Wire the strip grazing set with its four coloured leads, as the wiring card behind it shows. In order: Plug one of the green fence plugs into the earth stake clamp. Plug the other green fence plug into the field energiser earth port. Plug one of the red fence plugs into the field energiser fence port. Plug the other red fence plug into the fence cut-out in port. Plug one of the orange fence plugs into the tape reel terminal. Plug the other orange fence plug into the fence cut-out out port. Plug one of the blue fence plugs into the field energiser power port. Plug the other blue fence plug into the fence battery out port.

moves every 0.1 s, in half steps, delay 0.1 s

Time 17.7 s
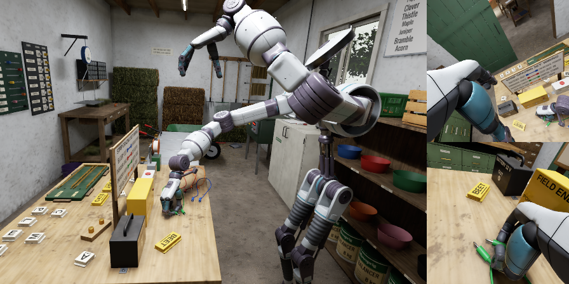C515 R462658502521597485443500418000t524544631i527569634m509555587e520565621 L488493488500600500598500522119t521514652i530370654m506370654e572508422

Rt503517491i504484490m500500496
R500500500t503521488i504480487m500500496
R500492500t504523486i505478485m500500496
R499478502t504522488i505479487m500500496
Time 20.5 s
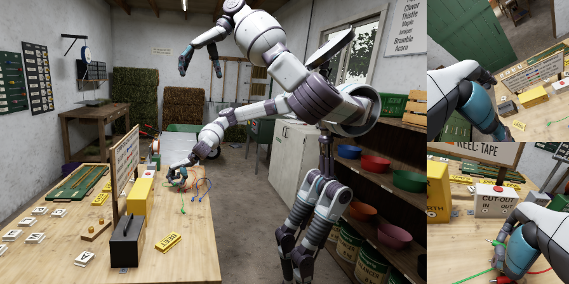C515 R455646557488596476410500543000t524545632i527569635m509556578e531564660 L488493488500600500598500522119t521514652i530370654m506370654e572508422

R496500543501540498500e500508494
R497504545503538499500
R495502545503538499500
R495500545502540501500
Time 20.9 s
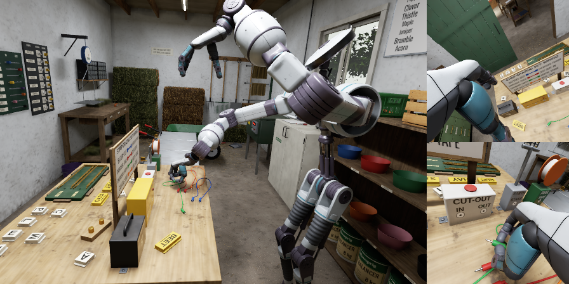C515 R454646566482596480426500567000t524545632i527569635m509556578e531566659 L488493488500600500598500522119t521514652i530370654m506370654e572508422

R497502545502540501500
R496502547501538498500e498506493
R494502549501538498500e498500493
R492500552503538499500e500502494
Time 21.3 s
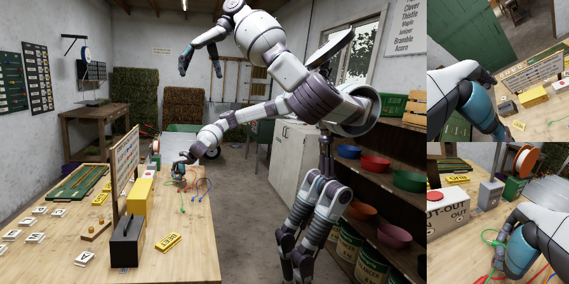C515 R452646578477596486451501587000t524545632i527569635m509556578e532568658 L488493488500600500598500522119t521514652i530370654m506370654e572508422

R493502555503538499500e501506496
R492502559501538498500t505522487i505479486e502508501
R490500564500538500500t505520489i504481488e502506505
R489498568502536501500t504517491i503484490e506502508
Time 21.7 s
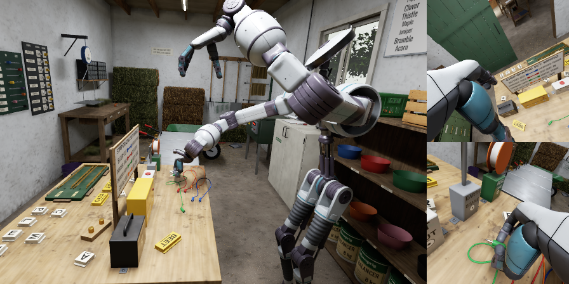C515 R450646590474596493476501597000t524544632i527569635m509556578e533569659 L488493488500600500598500522119t521514652i530370654m506370654e572508422

R492500565503528499500t504514493i503486492m500500499e506500513
R493500555500520500500t503511495i501489494e507498515
R496500535500510500500t503510495i501490494
hold
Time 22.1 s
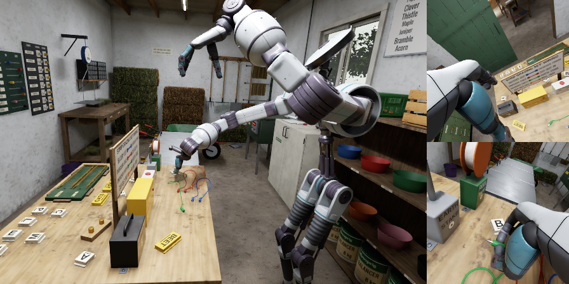C515 R449646602474596497492501600000t525544632i527569635m509556577e534569662 L488493489499600500598500522119t521514652i530370654m506370654e572508422

Rm500500501
hold
hold
hold
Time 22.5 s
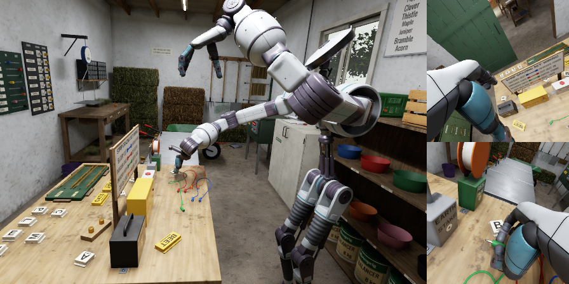C515 R449646602474596497492500600000t525544632i528569635m509556578e534569662 L488493488500600500598500522119t521514652i530370654m506370654e572508422

hold
R500498500
hold
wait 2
R481506500
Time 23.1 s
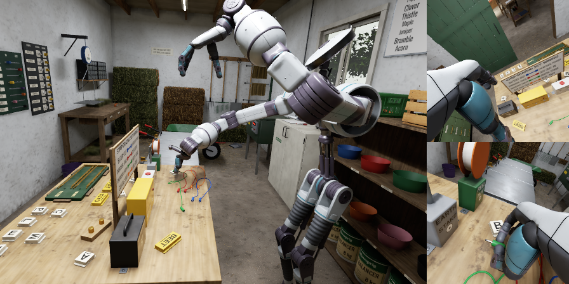C515 R449645602474596498491500600000t525544632i528569635m509556578e534569662 L488493488500600500598500522119t521514652i530370654m506370654e572508422

R458512498
R441516498
R437516499503500499500t503513494i502488493
R441514498t503515492i502486491e480498455
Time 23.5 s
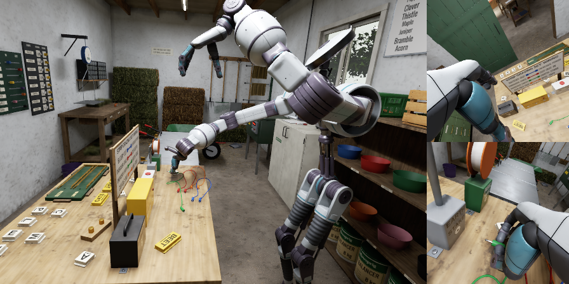C515 R442647602474597498492500600000t525544632i528569635m509556578e532569657 L488493489499600500598501522119t521514652i530370654m506370654e572508422

R448508497t504518490i502483489e482494462
R458502498t504520488i502481487
R469500498t505523487i503479486
R481500500
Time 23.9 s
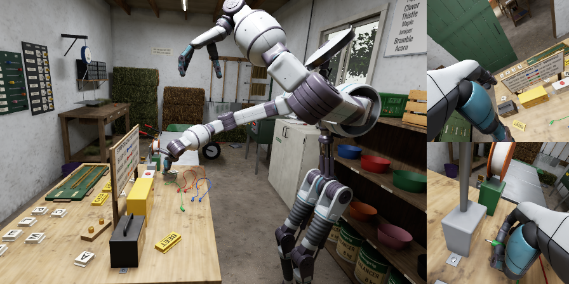C515 R431649601475597498492499600000t525544632i528569635m509556578e528569648 L488493488500600500598500522119t521514652i530370654m506370654e572508422

Rt504519490i504483489m500500499
Rt503515493i503486492m500501497
Rt502511495i502490494
Rt502510495i502491495m500500499
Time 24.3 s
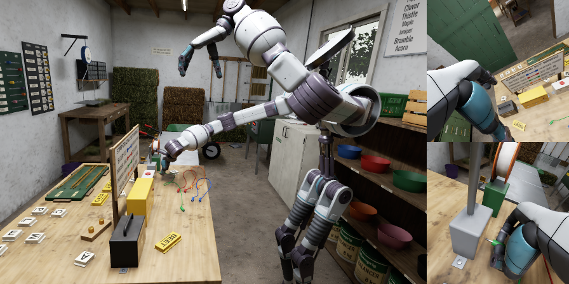C515 R428650601475597498491499600000t526544632i527569635m509556577e528569647 L488493488500600500598500522119t521514652i530370654m506370654e572508422

Rm500499501
R501500498
R499500496
R497500497m500500502
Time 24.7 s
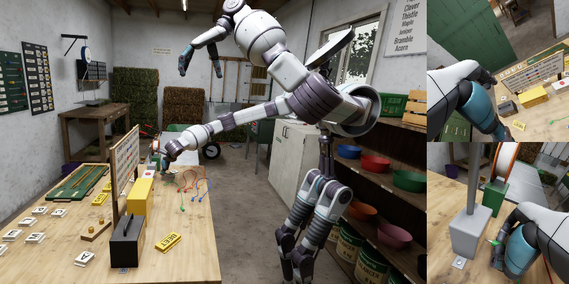C515 R428649601474597498491499600000t525544632i528569635m509556577e527569647 L488493488500600500598500522119t521514652i530370654m506370654e572508422

R494500498
R494498500
R494500500
R492500499
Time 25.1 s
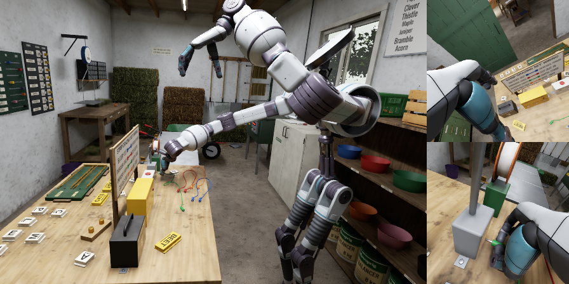C515 R427649601474597498491499600000t525544632i528569635m509556579e527569645 L488493488500600500598500522119t521514652i530370654m506370654e572508422

R492500497
Rt503511495i502489494
hold
Rt502510495i501490494
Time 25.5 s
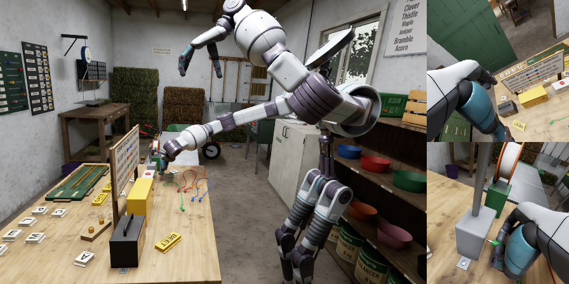C515 R426649601474597498491499600000t526544632i528569635m509556579e527569645 L488493488500600500598500522119t521514652i530370654m506370654e572508422

hold
R497500501500502500500
R492500499500506500500
R485498499500512500500
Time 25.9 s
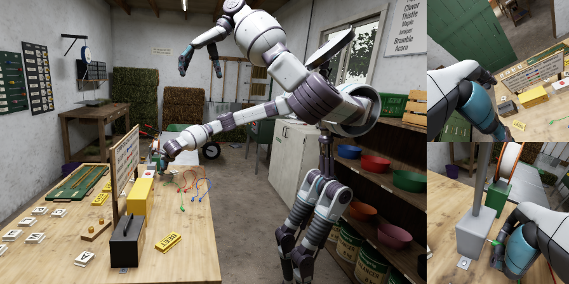C515 R426649601474597499492499600000t525544632i527569635m509556579e526569643 L488493488500600500598500522119t521514652i530370654m506370654e572508422

R480498497500514500500t503512495
R477498498500516500500t504514493i503487492
R477500498500516500500t504517492i503485491
R477500500500514500500t505519490i503482489
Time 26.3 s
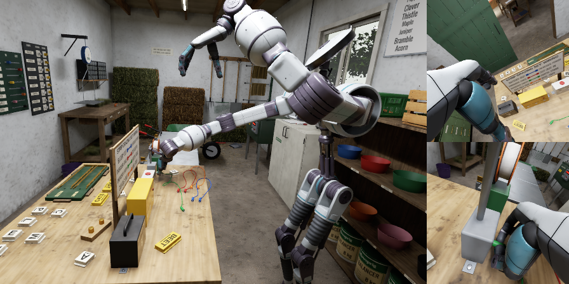C515 R423649600474597501501500600000t524544632i528569635m509556579e525570638 L488493488499600500598501522119t521514652i530370654m506370654e572508422

R481500500t505522488i502480487
R485500501t505523486i503477484
hold
hold
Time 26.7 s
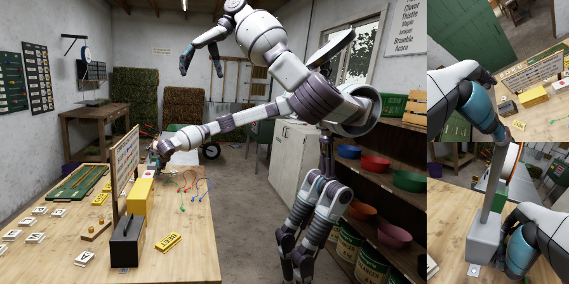C515 R422649600474597502507500600000t521544632i528569635m509556579e524570634 L488493488499600500598501522119t521514652i530370654m506370654e572508422

R491502501500494500500i505477484
R497502503500488500500
R499502502500484500500
R503502503501484498500e505490529
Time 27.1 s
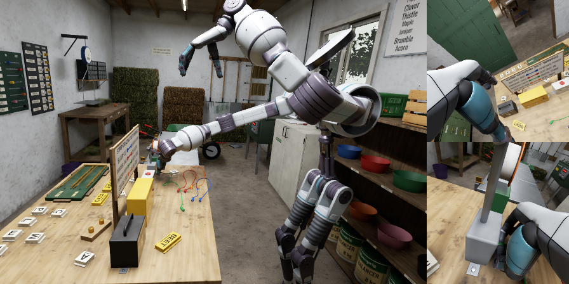C515 R422649600474596500500499600000t522545632i527569635m509556579e525569638 L488493488499600500598501522119t521514652i530370654m506370654e572508422

hold
R501500503498496499500t505521488i505479486
Ri505479485
Rt504519489i504481487
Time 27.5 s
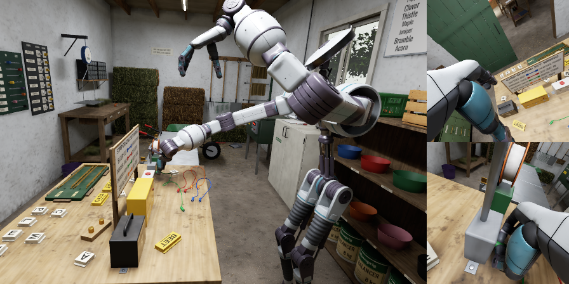C515 R422649600474597499495500600000t523544632i527569635m509556579e525568640 L488493488500600500598500522119t521514652i530370654m506370654e572508422

Rt503516491i503484490
Rt501506497i501494497
R500500500t499500500i499500500
Rt500499500i499501500
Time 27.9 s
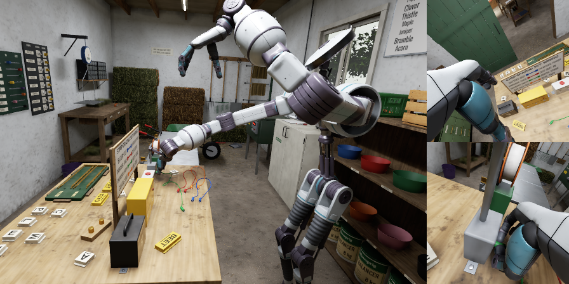C515 R422649600474597499495500600000t523544632i528569635m509556579e525568640 L488493488500600500598500522119t521514652i530370654m506370654e572508422

hold
Rt500499500i500501500
Rt500497500i499503500
Rt500493500i498509500m500499504
Rt501491501i498511500m500498508
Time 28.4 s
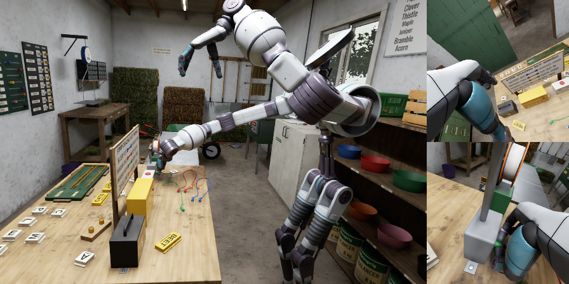C515 R422649600474597499495500600005t523540632i527574635m509556579e525568640 L488493488500600500598500522119t521514652i530370654m506370654e572508422

Rt501494501i499507500m500498509
Rt501499501i500502500m500499509
Rm500500506
Rt500502500m500501504
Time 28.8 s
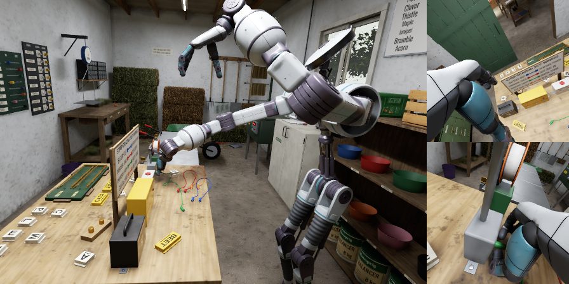C515 R422649600474597499495500600012t524535633i526581635m509554591e525568640 L488493488500600500598500522119t521514652i530370654m506370654e572508422

hold
R500498500
R502484501
R508468501m500500501
R527454503
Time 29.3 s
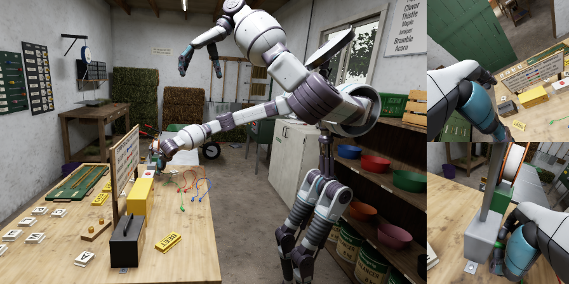C515 R422648600474597499495500600011t524536633i526581635m509554592e525568641 L488493488500600500598500522119t521514652i530370654m506370654e572508422

R546452501501498498500
R564456493501486498500
R569464478501474498500e519480566
R559478459501466498500e513484547
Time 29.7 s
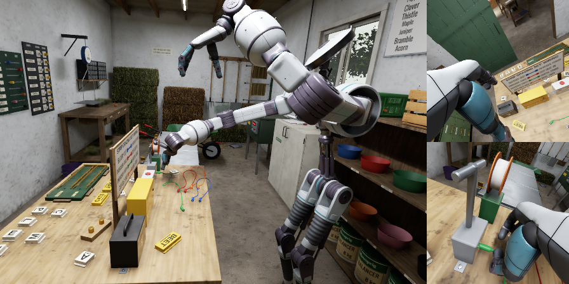C515 R433637599474597498489499599011t524536633i526581635m509554593e529564654 L488493488500600500598500522119t521514652i530370654m506370654e572508422

R540490442499464497500e505490521
R527502435499462496500e502496507
R521500440501462498500e501496504
R520498443501462498500e500494506
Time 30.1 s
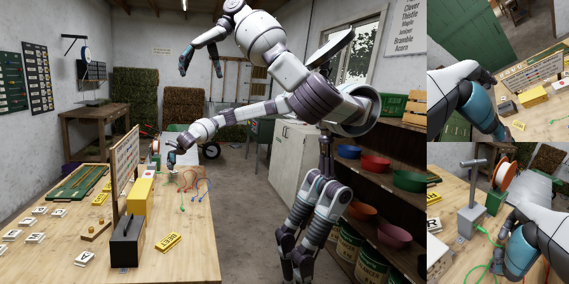C515 R441635589476597492466499594011t524536633i526581635m509554593e529563657 L488493489500600500598500522119t521514652i530370654m506370654e572508422

R521502446499462497500e502496507
R518500449498462499500e502494507
R517498451498464499500e501492509
R517500451500464500500
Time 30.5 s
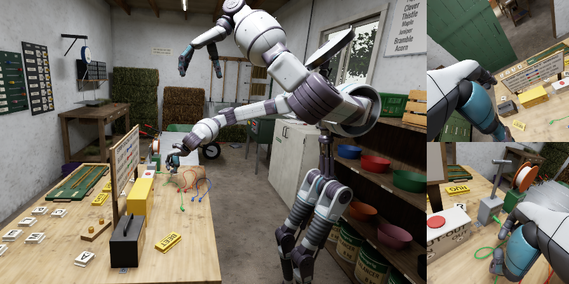C515 R445635577480597487442499582011t524536633i526581635m509554593e529562658 L488493489500600500598500522119t521514652i530370654m506370654e572508422

R517502451501462498500
R515500452501462498500
R516500455498462499500
R518502455498462499500e500490506
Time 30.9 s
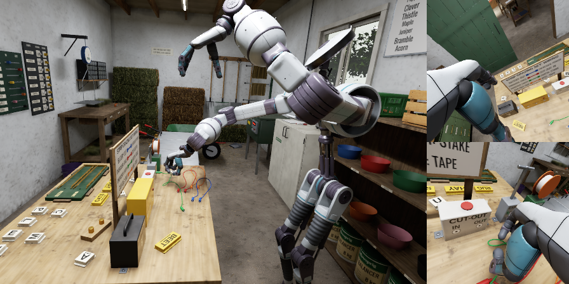C515 R448635567485597483422499563011t524536633i526581635m509554593e529561659 L488493488500600500598500522119t521514652i530370654m506370654e572508422

R516500455500462500500
R514498454500462500500
R516500455501464498500
R515500452498464499500
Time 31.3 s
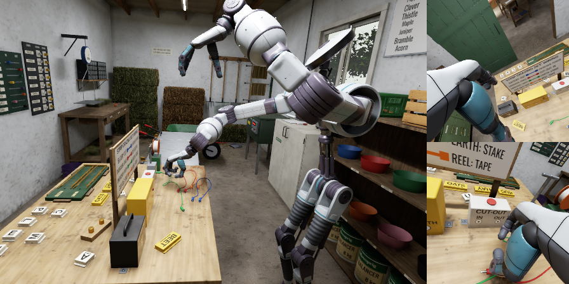C515 R452635557491598480408499540011t524536633i526581635m509554593e529559660 L488493489499600500598501522119t521514652i530370654m506370654e572508422

R515498450498462499500e494490498
R517502453500462500500e493488495
R517500451500462500500
R518498449500462500500
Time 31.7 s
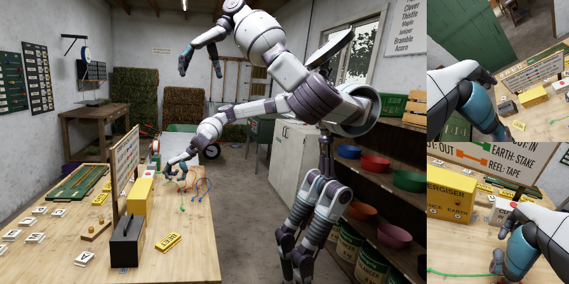C515 R456636547497598479401499514011t524536633i526581635m509554593e528558659 L488493488500600500598500522119t521514652i530370654m506370654e572508422

R519500447501462498500
R519502445501464498500e488490479
R518500443500464500500e487488476
R519500439500462500500e487488472
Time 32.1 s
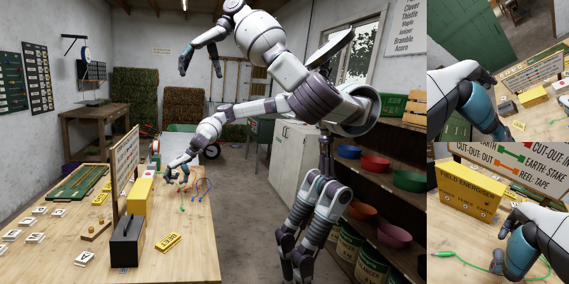C515 R460636536503598480401500486011t524536633i526581635m509554593e526556655 L488493489500600500598500522119t521514652i530370654m506370654e572508422

R523502434500462500500e484492467
R524510432500464500500e484496461
R523520434500468500500e486502455
R517530451498476499500e492508463
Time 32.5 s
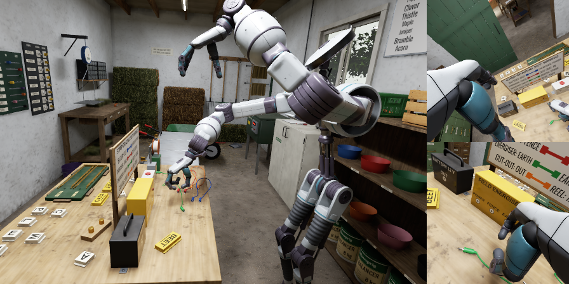C515 R465637521508598483409500458011t524536633i526581635m509554593e522554645 L488493488500600500598500522119t521514652i530370654m506370654e572508422

R510538472498484499500
R505532491
R501512498500498500500
hold
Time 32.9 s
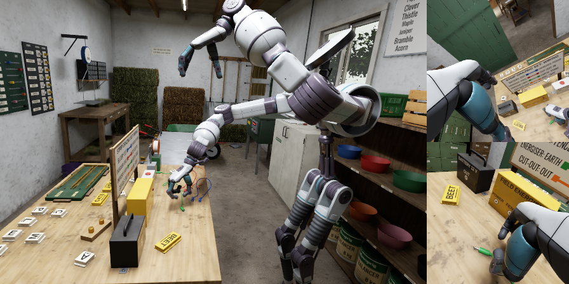C515 R467643515510598483414500449011t524536633i526581635m509554593e521557642 L488493488500600500598500522119t521514652i530370654m506370654e572508422

hold
hold
hold
R506516494
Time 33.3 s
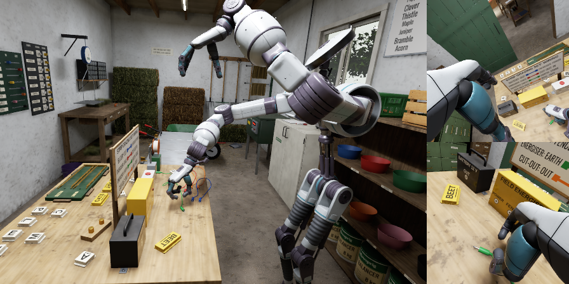C515 R467643515510598484414500449011t524536633i526581635m509554593e521557642 L488493488500600500598500522119t521514652i530370654m506370654e572508422

R514532486
R517546481500502500500
R513544481
R511540487
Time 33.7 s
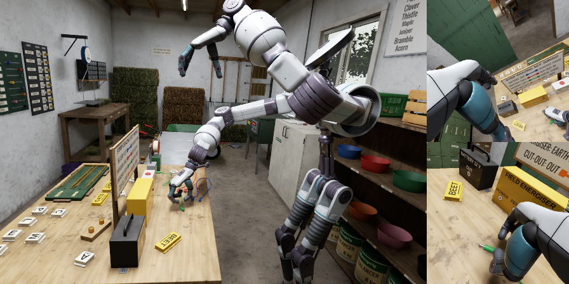C515 R469649513510598484414500449011t524536633i526581635m509554593e522561639 L488493489500600500598500522119t521514652i530370654m506370654e572508422

R504530495e501514490
R500522500e500508494
R500518500e501508496
R502512501e503506497
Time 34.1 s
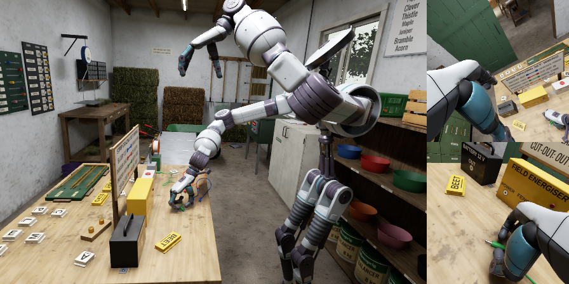C515 R470656511510598483414500450011t524536633i526581635m509554593e523565637 L488493488500600500598500522119t521514652i530370654m506370654e572508422

R500504500
hold
hold
hold
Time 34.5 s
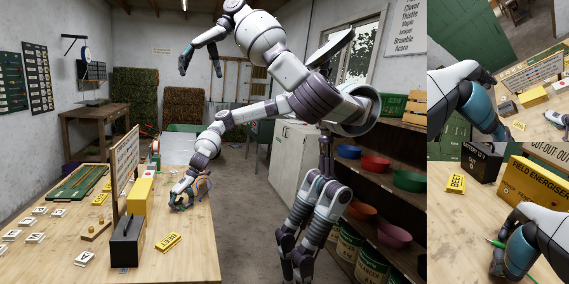C515 R470657511510598483414500450011t524536633i526581635m509554593e523565636 L488493488500600500598500522119t521514652i530370654m506370654e572508422

hold
Rt500502500i500497500
R500502500t500504500i500495500
hold
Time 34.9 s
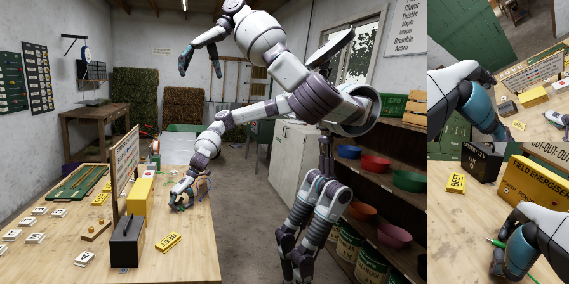C515 R470657511510598483414500450010t524537633i526579635m509554593e523565636 L488493488500600500598500522119t521514652i530370654m506370654e572508422

Ri500495500
Rt500502500i500495500
Rt500502500
Rt500503500i500495500
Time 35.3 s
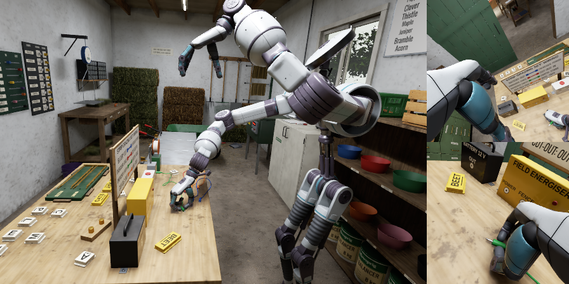C515 R470657511510598483414500450002t524541633i527572635m509554593e523565636 L488493488500600500598500522119t521514652i530370654m506370654e572508422

Rt500503500i501495500
R500500500t501503499i501496498m500500499
R500492500t502513493i503488492m500500497
R500482500t503522487i504480486m500499496
